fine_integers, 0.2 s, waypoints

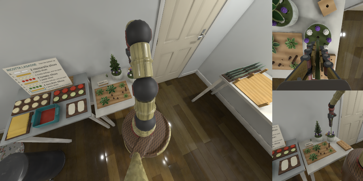R 456 -477 261, 0 0 -100, -55 -84 0, 6. Base. Camera 13 128 959, 27 -43 -86, -84 -54 0
45645,-47742,26095,-30073,8946,14,626,0,0,0

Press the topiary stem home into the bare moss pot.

45700,-47899,24306,-30100,8856,13,0,-19,-38,5
